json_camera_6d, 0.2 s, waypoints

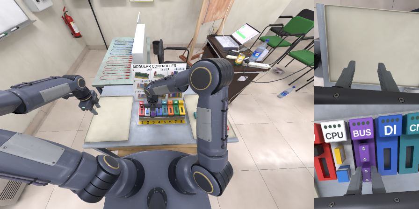R -27 47 736, 0 58 82, 100 -2 1, 15. L -374 32 651, 0 58 81, -3 -81 58, 42. Base. Head -2 54. Camera 729, 0 -58 -81
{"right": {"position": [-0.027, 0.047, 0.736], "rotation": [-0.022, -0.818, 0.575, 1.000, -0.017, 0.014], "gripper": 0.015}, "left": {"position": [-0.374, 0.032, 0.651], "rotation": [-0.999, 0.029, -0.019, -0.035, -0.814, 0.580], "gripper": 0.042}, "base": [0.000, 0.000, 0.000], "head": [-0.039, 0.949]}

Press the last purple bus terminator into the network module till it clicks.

{"right": {"position": [-0.026, 0.054, 0.746], "rotation": [-0.022, -0.819, 0.574, 1.000, -0.017, 0.014], "gripper": 0.000}, "left": {"position": [-0.374, 0.032, 0.651], "rotation": [-0.999, 0.028, -0.020, -0.035, -0.814, 0.580], "gripper": 0.042}, "base": [0.000, 0.000, 0.000], "head": [-0.038, 0.949]}
